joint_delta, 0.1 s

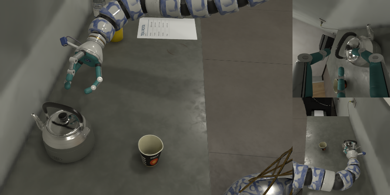R joints 69 10 -25 9 27 -30 85, 830 -192 947, 42 83 -36, -21 -29 -93, 63, tips 0 -39 146, 34 20 146, -34 20 146. Torso joints 732. Camera 689 497 1529, -8 -72 -69, -99 11 0

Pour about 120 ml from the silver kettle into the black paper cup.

R460528535463651524403501t500500500i500501500m500501500
